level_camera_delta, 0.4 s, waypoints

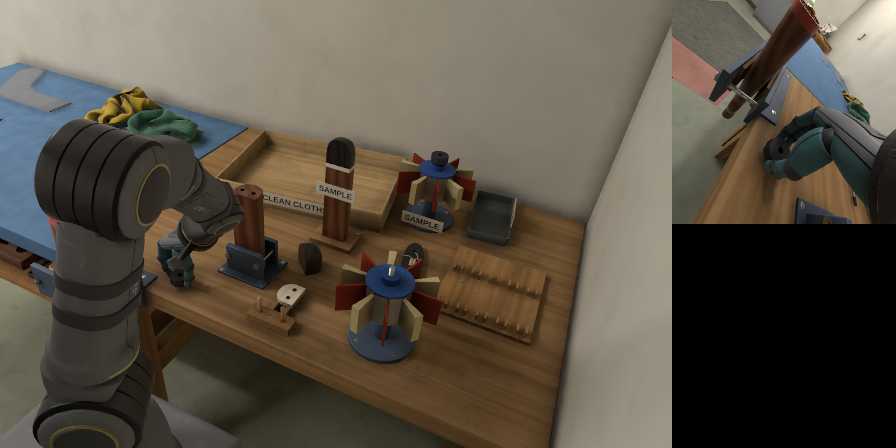R -239 615 684, 0 100 1, -78 0 63, 29, tips 13 17 104, 17 59 105, 3 59 105. Base. Camera 636, 3 58 81, 100 -6 0

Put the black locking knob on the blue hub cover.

R539421488500508500484t501510498i500493499m500496499 B500500500
